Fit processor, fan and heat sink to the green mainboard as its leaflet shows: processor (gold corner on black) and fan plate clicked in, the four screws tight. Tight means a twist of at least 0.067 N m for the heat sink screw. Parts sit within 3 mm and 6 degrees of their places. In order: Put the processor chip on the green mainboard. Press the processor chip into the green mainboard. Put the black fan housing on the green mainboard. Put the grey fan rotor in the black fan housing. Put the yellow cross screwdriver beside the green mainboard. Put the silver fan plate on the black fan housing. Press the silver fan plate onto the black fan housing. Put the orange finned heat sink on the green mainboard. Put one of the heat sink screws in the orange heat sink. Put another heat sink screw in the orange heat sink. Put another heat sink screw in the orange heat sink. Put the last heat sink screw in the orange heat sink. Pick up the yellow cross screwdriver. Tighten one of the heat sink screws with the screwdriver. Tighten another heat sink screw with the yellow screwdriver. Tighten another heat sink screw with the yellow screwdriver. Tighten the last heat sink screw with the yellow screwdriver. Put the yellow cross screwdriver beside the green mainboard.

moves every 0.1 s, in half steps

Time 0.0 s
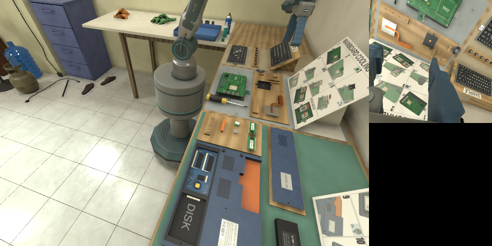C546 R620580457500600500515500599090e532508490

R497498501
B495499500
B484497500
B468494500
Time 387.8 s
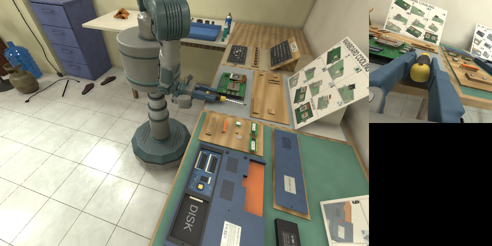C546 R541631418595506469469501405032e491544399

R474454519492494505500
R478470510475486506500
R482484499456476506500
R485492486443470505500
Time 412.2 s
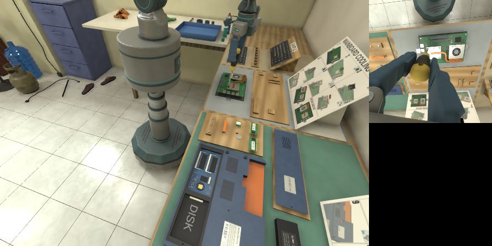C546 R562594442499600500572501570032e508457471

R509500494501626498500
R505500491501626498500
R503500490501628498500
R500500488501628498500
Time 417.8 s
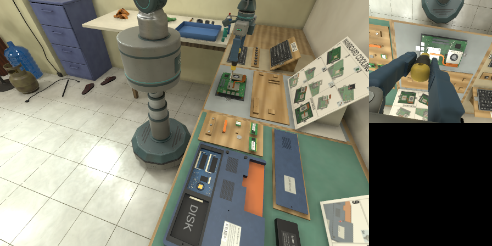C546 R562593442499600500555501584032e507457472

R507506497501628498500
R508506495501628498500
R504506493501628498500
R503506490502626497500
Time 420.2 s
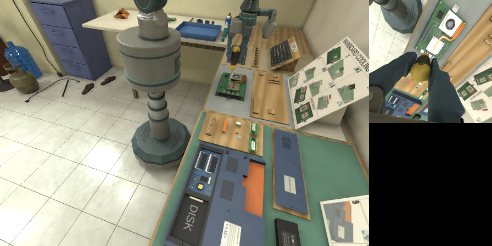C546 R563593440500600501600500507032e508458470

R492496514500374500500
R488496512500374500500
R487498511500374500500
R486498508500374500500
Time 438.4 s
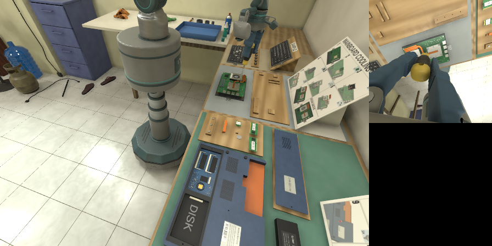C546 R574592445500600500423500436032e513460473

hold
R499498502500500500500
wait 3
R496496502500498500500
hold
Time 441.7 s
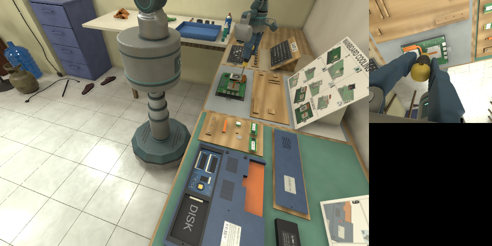C546 R575594444500600500425500433032e514461472

hold
hold
R494502506502544501500
R489502510502588501500
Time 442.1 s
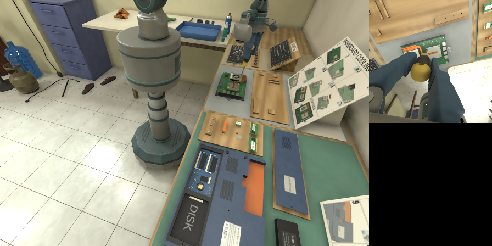C546 R574594444499600500420500440032e514461472

R487502513500614500500
R491502515500608500500
R493502512500570500500
R496502507503530499500
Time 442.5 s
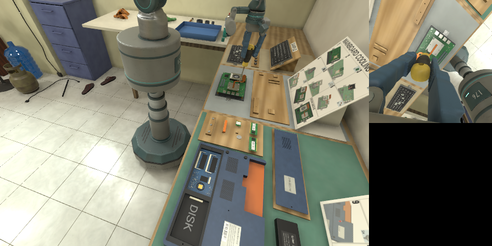C546 R573594446499600499400499504032e513460473

hold
hold
hold
R497502510500548500500
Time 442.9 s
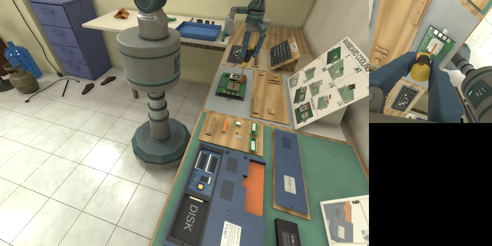C546 R573594446500600501400499507032e513460473

R497502517500596500500
R499502521500624500500
R503502518500626500500
R507500516502626501500
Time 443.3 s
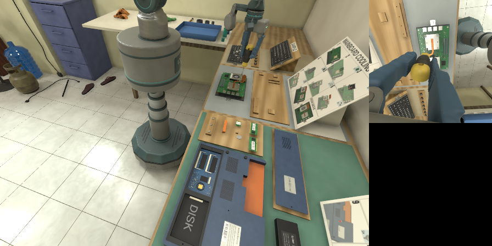C546 R573594449499600500431500572032e513460475

R508500514503624499500
R511500513501624498500
R513500510501626498500
R515500507501626498500
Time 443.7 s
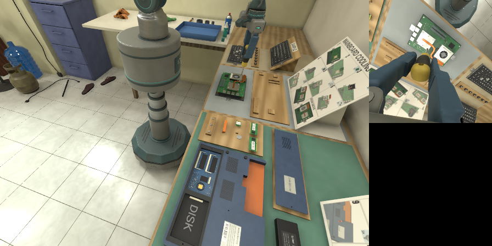C546 R575594451499600499511501599032e515460476

R515498502502626497500
R513498498502624497500
R512498496502624497500
R511498493501626498500
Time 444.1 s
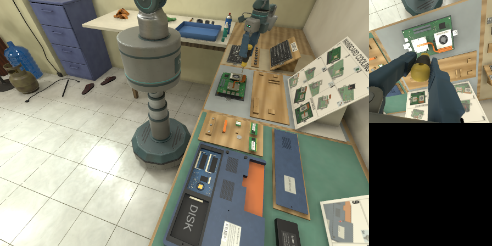C546 R578594451498600500583501556032e517462475

R511500490499626497500
R506498487499626497500
R502498485499624497500
R499498486499624497500
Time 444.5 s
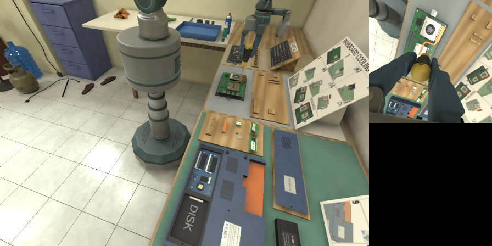C546 R580594448499600501596501473032e518463473

R497500486498624499500
R493500489498626499500
R488498488498622499500
R489498491500606500500
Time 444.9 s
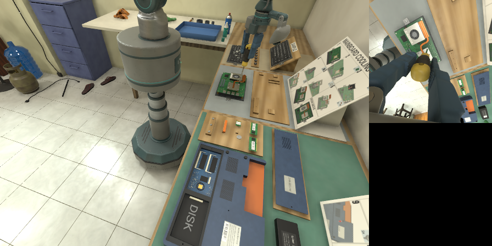C546 R579594445500600500542501409032e517463472

R490500494500586500500
R491498499499564502500
R492498502500548500500
R493498500500532500500
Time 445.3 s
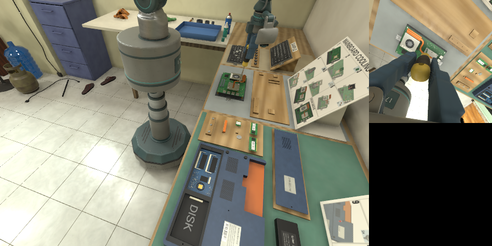C546 R578594444500600500494500400032e516462472

R495498501500524500500
hold
hold
hold
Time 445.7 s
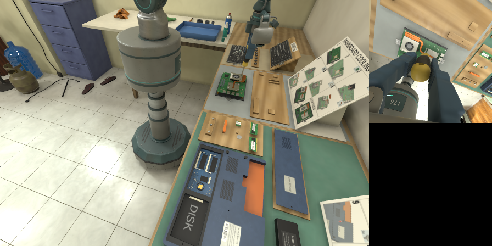C546 R577594444500600500483500401032e516462472

R497494501
R499490502500492500500
R504488505500452500500
R509490508500406500500
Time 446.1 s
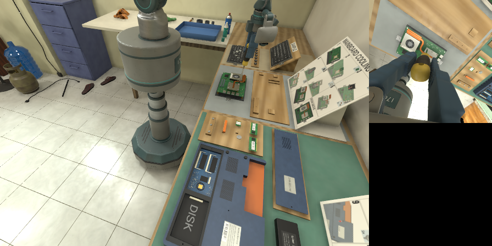C546 R578593444499600500504500400032e516462472

R512494512500380500500
R511496513500376500500
R507498516501376498500
R504498516501374498500
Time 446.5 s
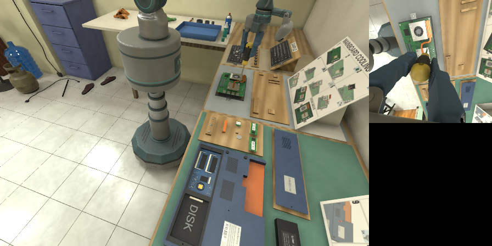C546 R580593447499600500578501438032e517462473

R499496518501374498500
R496496519500374500500
R491496518500374500500
R491498515502374501500
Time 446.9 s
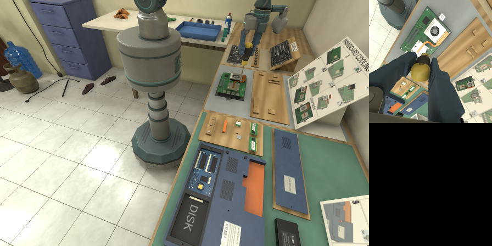C546 R579592450500600500598500521032e516461475

R487496513502374501500
R485496510502374501500
R481496507501374498500
R481498505500374500500
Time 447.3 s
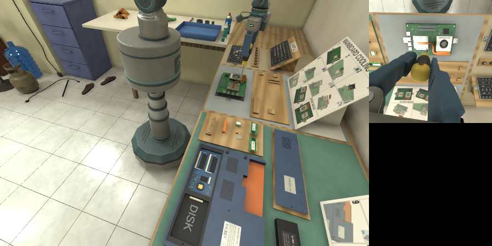C546 R577592452500600501547499588032e515460476

R481498500500374500500
R483498497500374500500
R484496492500374500500
R486496489500374500500
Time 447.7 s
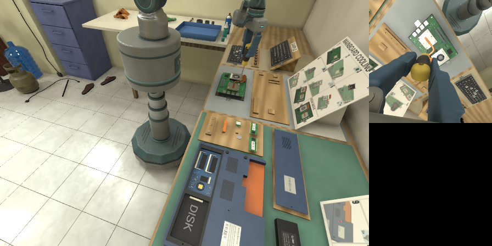C546 R574592451500600501462499593032e513459475

R488496488499374502500
R492498486500374500500
R495498485498374499500
R498498485498382499500
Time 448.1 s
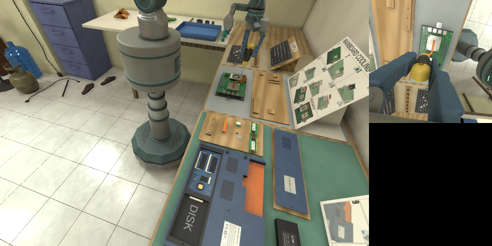C546 R572593448499600501405499531032e512459474

R499496490498422499500
R499496497500466500500
hold
hold
hold
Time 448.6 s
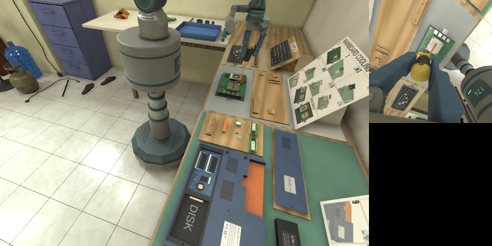C546 R573592447499600500400499506032e513459473

R499502502
R499506502
R499508502
R498506503500508500500
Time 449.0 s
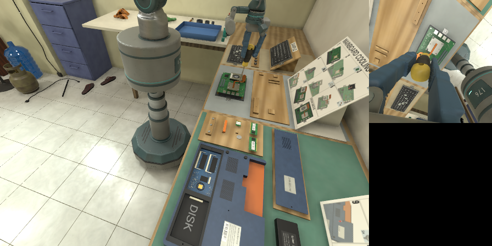C546 R573594446499600500400499507032e513460473

R497504510500548500500
R498500515500592500500
R500500519501620498500
R503500518501626498500
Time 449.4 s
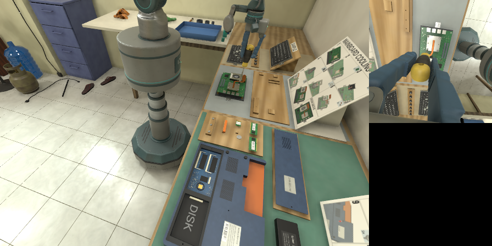C546 R573594449499600500417499556032e514460474

R507500516501628498500
R509500512501626498500
R511500509503626499500
R512500507501626498500
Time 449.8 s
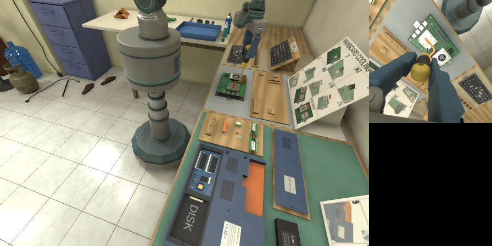C546 R575594451499600500490500599032e515460475

R514500504501626498500
R513500501501626498500
R514500497501626498500
R512500496501626498500
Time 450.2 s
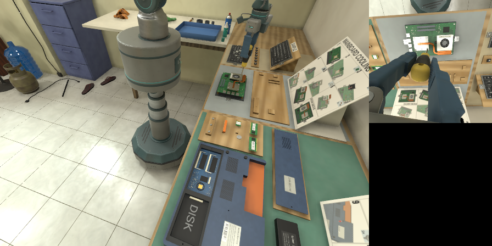C546 R578594451498600500570501572032e517461475

R510500492499626497500
R506500490499628497500
R504500486499628497500
R499500486499626497500
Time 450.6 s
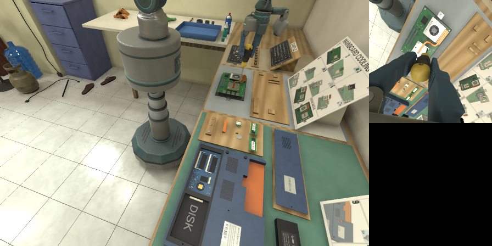C546 R580594449499600500600501492032e518463474

R497500486499626497500
R494500487498626499500
R491500488500626500500
R487500490500626500500
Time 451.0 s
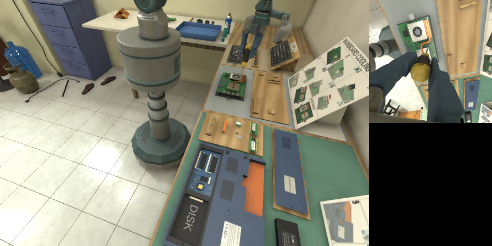C546 R579594446499600501558501419032e517463472

R484500492500628500500
R483500497500620500500
R487496499500578500500
R495490501499524502500
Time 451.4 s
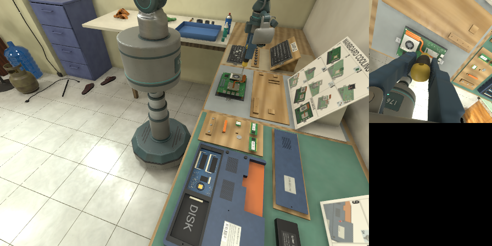C546 R577594444500600500485500401032e516462472

R502488504501456503500
R509490505502406501500
R511496509500380500500
R512498512501376498500
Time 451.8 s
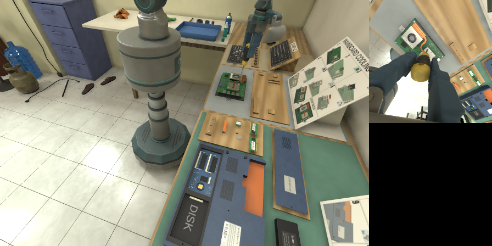C546 R578593445499600501535501406032e516462472

R507496516501374498500
R505496515501374498500
R500496516501374498500
R499498518501376498500
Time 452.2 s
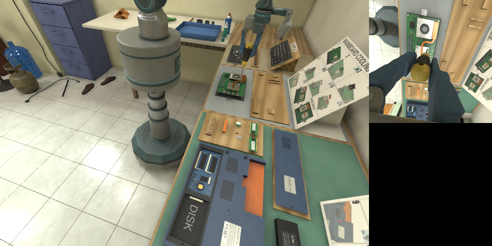C546 R580593448499600500594501467032e517462473

R494496517501374498500
R492496516500374500500
R488496512500374500500
R487498511500374500500
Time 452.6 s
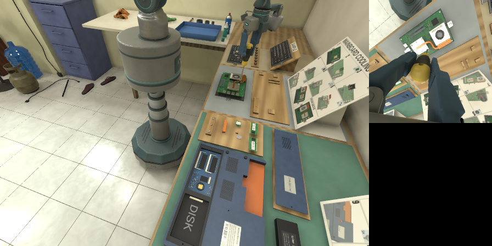C546 R579593450500600500586500551032e516461475

R484498507502374501500
R482496506500374500500
R483496501500374500500
R482496499500374500500
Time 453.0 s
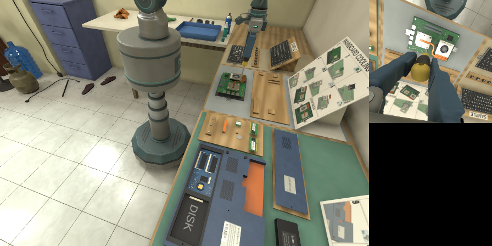C546 R576593451500600501516499599032e514460475

R484498495500374500500
R486498492500374500500
R489498491500374500500
R490496489499374502500
